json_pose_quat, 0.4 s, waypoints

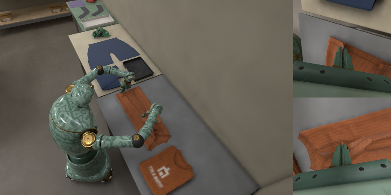R 571 -222 914, -25 7 -97, -1 100 8, 4. L 535 258 831, -50 1 -86, 86 1 -50, 3. Base. Camera 160 -848 2193, 32 54 -78, 88 -47 4
{"right": {"position": [0.571, -0.222, 0.914], "rotation": [0.125, 0.008, -0.991, -0.038], "gripper": 0.004}, "left": {"position": [0.535, 0.258, 0.831], "rotation": [0.187, -0.681, -0.684, 0.182], "gripper": 0.003}, "base": [0.000, 0.000, 0.000]}

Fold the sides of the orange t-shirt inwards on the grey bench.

{"right": {"position": [0.524, -0.222, 0.944], "rotation": [0.092, 0.006, -0.995, -0.038], "gripper": 0.006}, "left": {"position": [0.535, 0.259, 0.832], "gripper": 0.000}}
